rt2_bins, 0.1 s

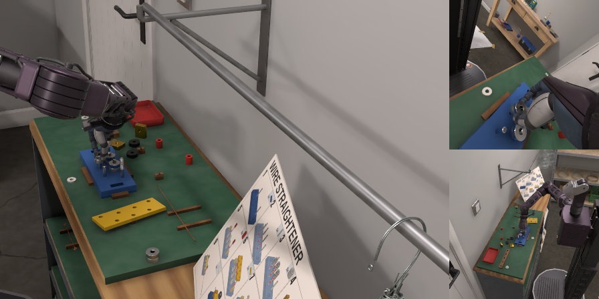R 377 -167 78, 0 0 -100, -10 100 0, 13, tips 13 22 104, 13 56 105, 6 38 52, -8 35 47, -18 34 43. Base. Camera -47 -1505 841, 44 76 -47, 87 -48 3

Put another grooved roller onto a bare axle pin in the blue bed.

0 128 128 124 128 128 128 255 128 128 128 128 128 128 128 128 128 128 128 128 128 128 128 128 128 128
